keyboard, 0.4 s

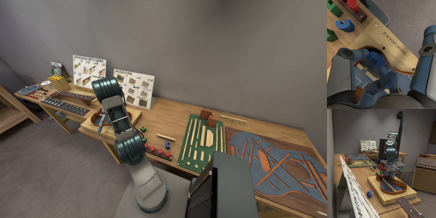R -357 619 517, 9 95 -29, -92 19 34, 36, tips 0 -56 157, 126 0 136, 0 -1 148, 23 0 98. Base. Head -69 43. Camera 694, 0 68 73, 100 0 0

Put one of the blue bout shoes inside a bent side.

> a1 f22 s1 x15
